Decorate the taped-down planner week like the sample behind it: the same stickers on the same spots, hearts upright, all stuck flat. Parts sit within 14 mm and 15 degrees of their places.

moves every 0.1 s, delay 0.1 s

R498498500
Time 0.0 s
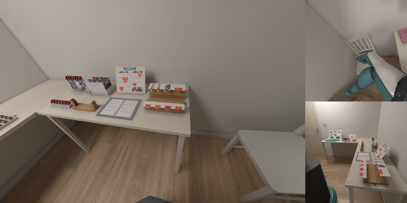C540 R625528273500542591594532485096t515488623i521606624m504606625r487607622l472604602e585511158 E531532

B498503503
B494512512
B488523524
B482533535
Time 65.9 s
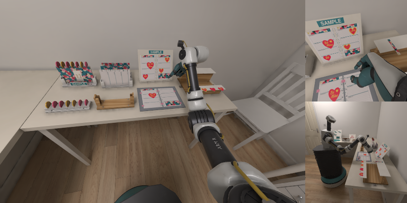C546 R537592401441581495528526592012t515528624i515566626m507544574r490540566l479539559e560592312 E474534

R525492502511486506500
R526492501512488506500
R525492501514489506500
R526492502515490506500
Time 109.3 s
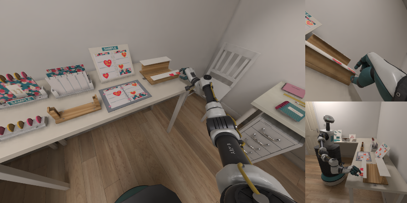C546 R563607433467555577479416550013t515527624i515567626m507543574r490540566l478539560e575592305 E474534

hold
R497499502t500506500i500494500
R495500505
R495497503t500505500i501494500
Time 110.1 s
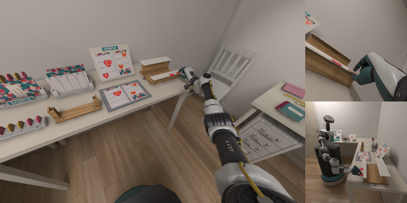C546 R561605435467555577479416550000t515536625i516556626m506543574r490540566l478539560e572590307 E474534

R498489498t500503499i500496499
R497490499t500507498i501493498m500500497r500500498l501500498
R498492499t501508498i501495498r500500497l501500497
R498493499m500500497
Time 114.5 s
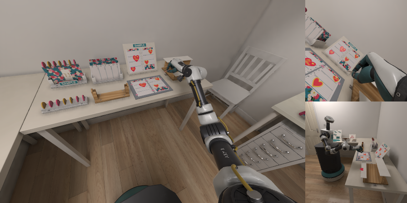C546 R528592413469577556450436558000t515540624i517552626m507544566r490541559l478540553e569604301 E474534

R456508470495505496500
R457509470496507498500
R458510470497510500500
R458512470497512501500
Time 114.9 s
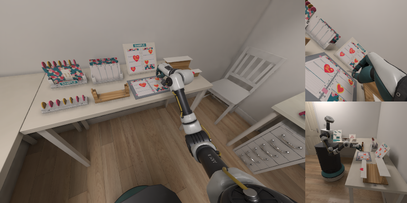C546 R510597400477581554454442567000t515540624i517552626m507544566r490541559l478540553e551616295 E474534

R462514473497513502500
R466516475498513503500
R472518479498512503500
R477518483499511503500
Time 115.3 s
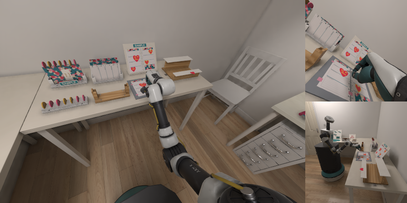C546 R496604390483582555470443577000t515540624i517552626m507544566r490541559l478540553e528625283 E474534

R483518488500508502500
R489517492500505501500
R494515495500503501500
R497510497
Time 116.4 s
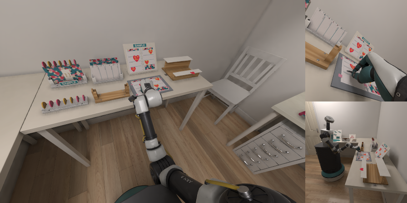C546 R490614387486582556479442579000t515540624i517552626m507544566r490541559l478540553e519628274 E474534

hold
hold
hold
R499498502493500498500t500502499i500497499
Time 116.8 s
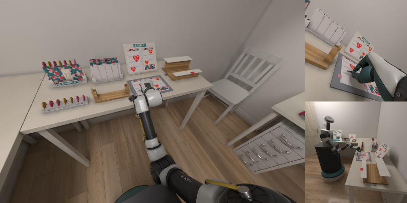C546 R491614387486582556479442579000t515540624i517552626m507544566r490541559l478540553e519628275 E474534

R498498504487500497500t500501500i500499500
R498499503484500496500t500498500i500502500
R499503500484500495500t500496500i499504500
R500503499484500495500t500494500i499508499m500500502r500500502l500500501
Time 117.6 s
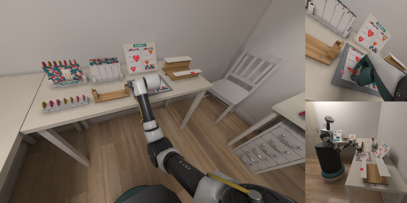C546 R491618386496599513475486596006t515532624i516562625m507544572r490541563l478540556e515615292 E474534

R500500500485500496500i500498500r500500502l500500502
R499499500491500497500t500502500i499500500m500500501r500499503l501499503
Rt500505499i500498499r500499501l501499502
R500500498m500500499r500500499l501500500
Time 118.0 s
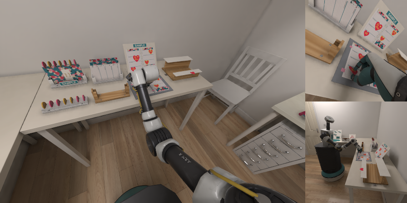C546 R491618386501600499475501597005t515532625i515562625m507544574r490540566l479539559e513609297 E474534

Rt500503499m500500498r500500498
R500500498499500500500i500498500l500500499
R500501497498500500500t501500500i500499500m500500501r500500501l500499500
R500502495497500499500t500498500i500501500l500500501
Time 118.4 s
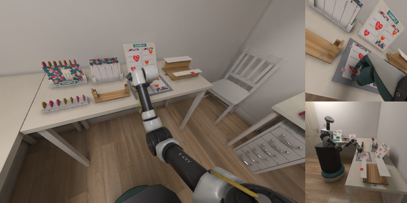C546 R491618386501600498475502597005t515534624i515563625m507544572r490540564l479539558e514609298 E474534

R501503494497500499500t500496501i500503500l500500501
R501504493t500494500i500504500
R501503492t500491500i500506500
R501502492t500492499i500506499r500500501l500500501
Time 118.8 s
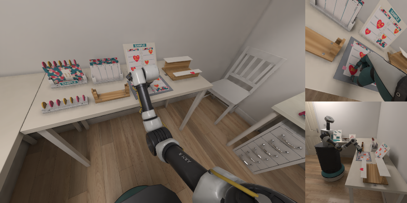C546 R491618384501600495475505597013t515528625i515567625m507544574r490541565l478539559e514609298 E474534

R502501490t500496500i500505500m500499501
R502500489
R501495492t500501500i500499500
R500489496i500497500
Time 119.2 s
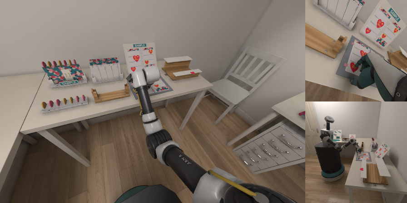C546 R492618381501600495475505597021t515523624i515575625m507543575r490541566l478539560e514612295 E474534

R499477499i500496500
R499471499
R500478498i500497500
hold
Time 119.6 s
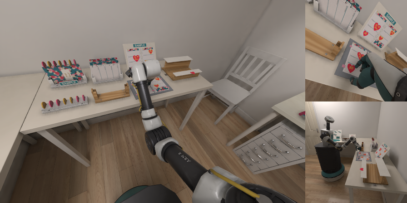C546 R492609380501600495475505597019t515523624i515571625m507543574r490541566l478539560e512607299 E474534

R500498499
hold
hold
hold
R495497508504499501500
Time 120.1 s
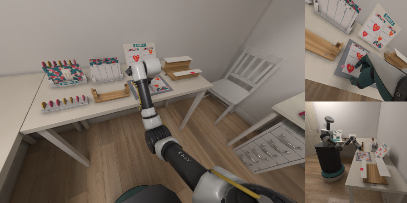C546 R492609380501600495475505597018t515523624i515570625m507543574r490541566l478539560e512607299 E474534

R489497517508497503500
R485497525511495504500
R483498530513494504500
R481498534515494505500
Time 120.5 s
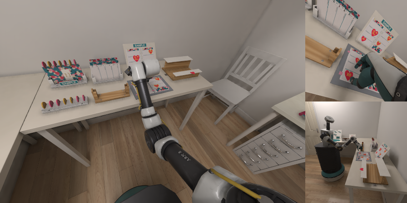C546 R488609390497600507470493595018t515523624i515570625m507543574r490541566l478539560e512606300 E474534

R479499535516495506500
R479501536516495506500
R479502536515495506500
R481503532513497506500
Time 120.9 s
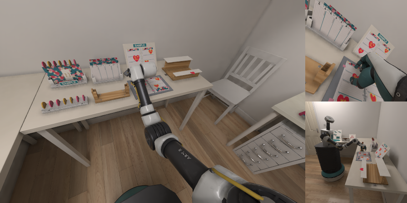C546 R479609406489596527464471588018t515523624i515570625m507543574r490541566l478539560e512603302 E474534

R483504528512498505500
R485506523509498503500
R487507519507499502500
R490507514505500502500
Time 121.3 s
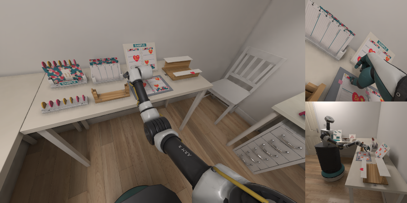C546 R472612418482590540463456582018t515523624i515570625m507543574r490541566l478539560e510597305 E474534

R493507509
R496506503
R496506499
R495504496
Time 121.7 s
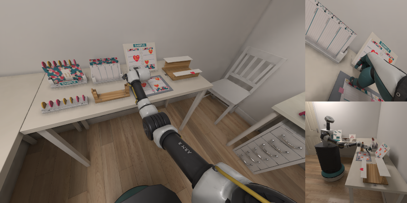C546 R469616422481588543464453581018t515523624i515570625m507543574r490541566l478539560e509595306 E474534

R493500495
R494500496
hold
Rt501498501
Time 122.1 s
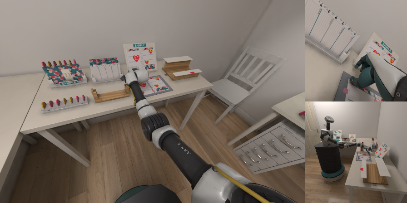C546 R467616422481588543464453581016t514525624i515570625m507543574r490541566l478539560e508595306 E474534

hold
Rt502497501
R500501499t502496501
R501502499
R502502498
R503500498t501495501
R507492498
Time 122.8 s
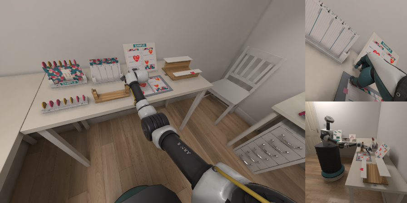C546 R467616422481588543464453580015t516526624i515570625m507543574r490541566l478539560e508595306 E474534

R514482497500501501500t500493501
R526476495500503502500t499496500
R537478493499505502500t499501499
R546485492499505502500t499503499
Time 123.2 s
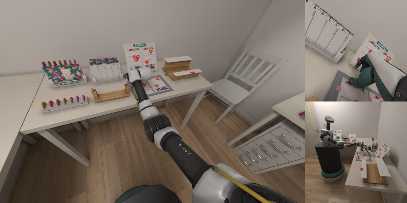C546 R474611421481588543466453581021t516521625i515570625m507543574r490541566l478539560e511598305 E474534

R550491491500504502500
R553495491500504501500
R554497491500503500500
R552498491
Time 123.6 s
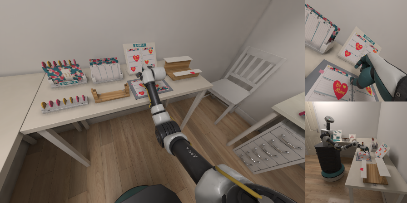C546 R498607417482588544474453584018t515523624i515570625m507543574r490541566l478539560e529608303 E474534

R549501491500500499500
R545503492501500498500
R540505493501499498500
R534507494500499498500
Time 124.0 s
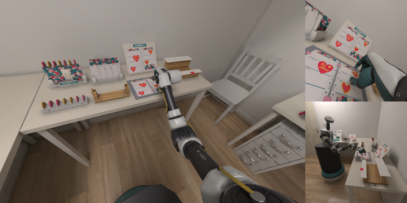C546 R518609414483588545473452584018t515523624i515570625m507543574r490541566l478539560e547612300 E474534

R527508495500499498500
R520509496
R513510497
R508509498
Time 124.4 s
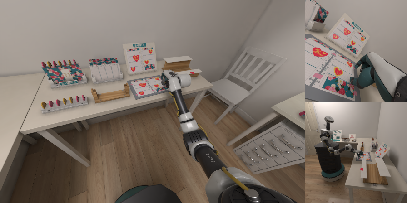C546 R529613412485588545471453583018t515523624i515570625m507543574r490541566l478539560e556613297 E474534

R505508499
R506505500
R508502500
R509501493
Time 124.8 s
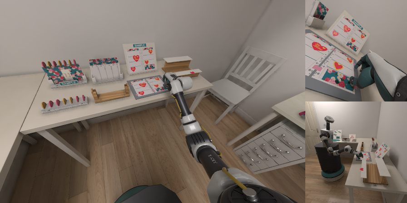C546 R532616412484588545471453583016t516526624i515570625m507543574r490541566l478539560e559613297 E474534

R508501486
R502500487t498496501
R496498491t498494501
R494493494
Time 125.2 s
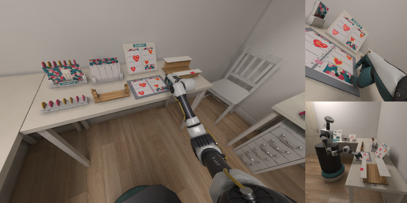C546 R534616408484588545471453583014t515527624i515570625m507543574r490541566l478539560e563614293 E474534

R496487495t500494501
R499476494
R501470493t501501500
R500479494
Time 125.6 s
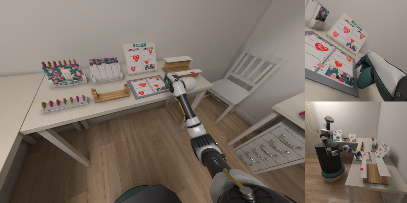C546 R533610406485588545471453583020t514521625i515570625m507543574r490541566l478539560e564613294 E474534

R500492497
hold
hold
R501488495t500495500i500506500
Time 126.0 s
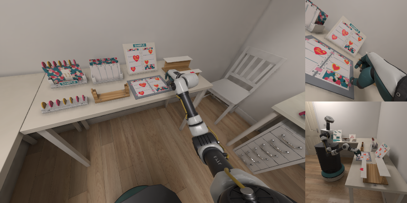C546 R533607405485588544471453583019t515523624i515570625m507543574r490541566l478539560e565612295 E474534

R503477490499502499500t500488500i500513500
R506470484498505499500
R509468478497507499500
R512467472497509499500
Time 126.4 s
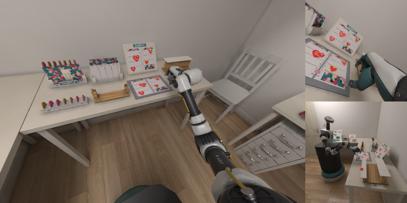C546 R536597399488589543476455586036t515512625i515582625m507543574r490541566l478539560e569610295 E474534

R513466468497510499500
R512468468498511499500
R512472471499511499500
R510477475499510500500
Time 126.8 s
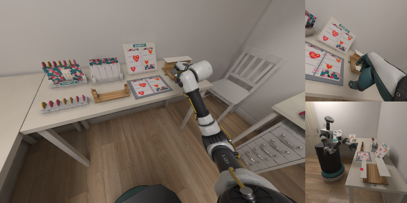C546 R541584387496591542489458590037t515511624i515583625m507543574r490541566l478539560e575606295 E474534

R509480477500509500500
R507483481500507500500
R505486485500506500500
R502491491
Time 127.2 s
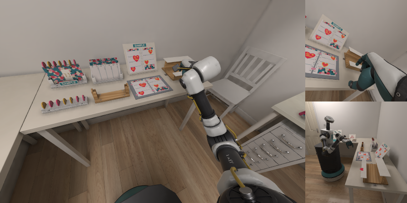C546 R545577379500591542500458591037t515511624i515583625m507543574r490541566l478539560e578604295 E474534

R500496496500501500500
hold
hold
hold
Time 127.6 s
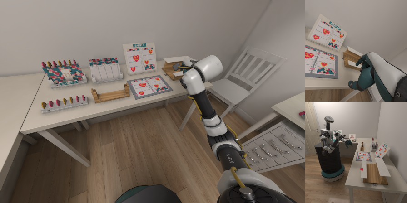C546 R545577378501591542501458591037t515511624i515583625m507543574r490541566l478539560e579604295 E474534

hold
hold
hold
hold
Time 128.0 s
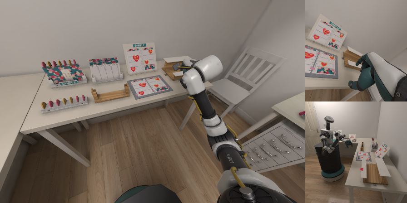C546 R545577378501591542501458591037t515511624i515583625m507543574r490541566l478539560e579604295 E474534

hold
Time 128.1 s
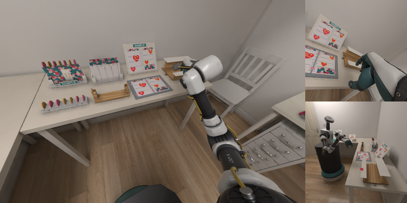C546 R545577378501591542501458591037t515511624i515583625m507543574r490541566l478539560e579604295 E474534

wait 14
R499498499
done
